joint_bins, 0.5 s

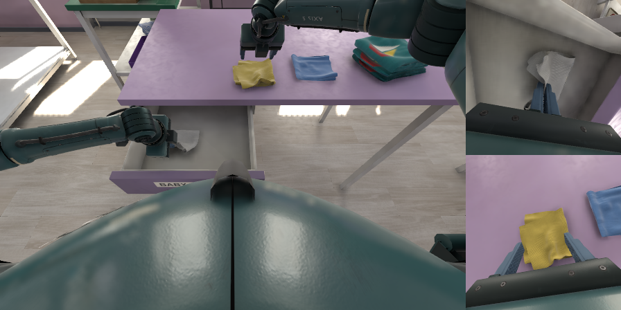R joints 99 11 -113 61 -102 53 59, 695 -78 911, 58 0 -82, 0 -100 0, 81. L joints 60 51 -87 113 40 -69 -20, 465 201 749, 42 0 -91, 91 -1 42, 3. Torso joints 334. Base. Head 0 57. Camera 99 0 1248, 54 0 -84, 0 -100 0

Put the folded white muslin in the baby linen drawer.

128 128 128 128 128 128 128 187 128 123 128 117 144 128 118 0 128 128 128 128 128 128
